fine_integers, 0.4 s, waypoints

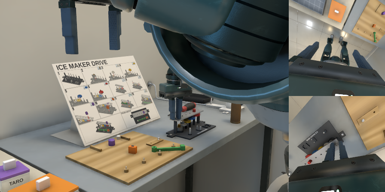R 428 -468 922, -1 -1 -100, 53 85 -1, 15. L 346 65 1199, 0 0 -100, 0 -100 0, 110. Base. Camera -16 507 1226, 50 -84 -21, -86 -51 -1
42842,-46754,92226,-8728,-30139,135,1459,34639,6541,119941,31414,10,-8,11000,0,0,0

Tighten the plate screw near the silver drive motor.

42844,-46772,92235,-8693,-30067,73,0,34637,6538,119946,31413,9,-6,11000,12,1,4
